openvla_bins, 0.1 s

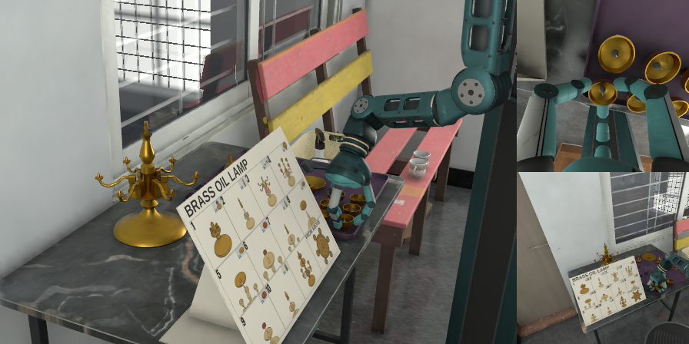R 194 104 1487, -3 92 40, 61 -30 74, 36, tips 0 -27 152, 23 13 152, -23 13 151. Base. Camera 718, 3 -92 -40

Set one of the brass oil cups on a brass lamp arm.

128 124 126 128 128 128 37 128 128 128 128 128 128 128 128 128 128 128 128
